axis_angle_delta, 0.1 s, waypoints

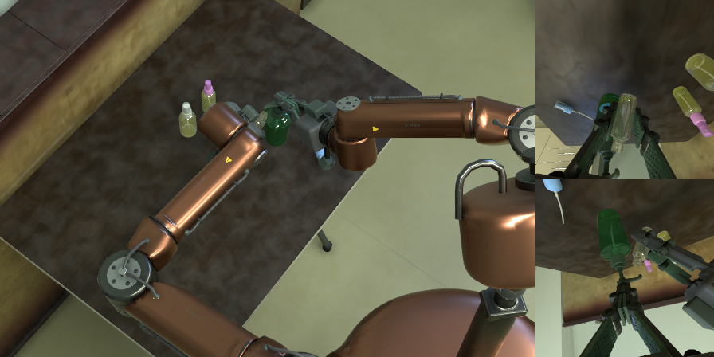R 765 165 931, 77 40 -50, -47 89 0, 0. L 756 231 836, 42 -31 -85, 80 57 19, 28. Camera -237 411 2587, 44 -10 -89, -14 -99 4

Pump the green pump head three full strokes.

right position: -0.1 0.0 -2.8; rotation: -0.36 0.88 -0.32 0.9
left position: 0.0 0.1 -0.2; rotation: -0.07 0.12 -0.99 0.5; gripper: 0.0
